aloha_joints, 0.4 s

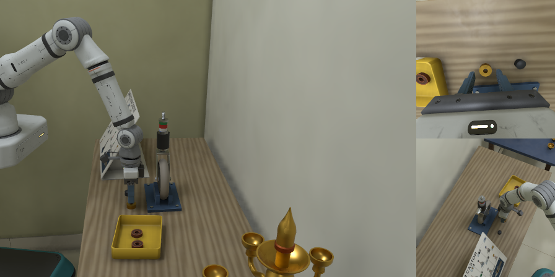R joints 12 51 103 0 26 -27, 582 -107 45, 1 0 -100, -27 96 0, 49. Torso joints 513. Camera 893 -1371 767, -4 93 -36, 100 7 6
[0.201, 0.892, 1.795, -0.003, 0.448, -0.470, 0.44, 0.513]

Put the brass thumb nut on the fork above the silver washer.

[0.202, 0.899, 1.791, -0.003, 0.443, -0.470, 0.44, 0.513]
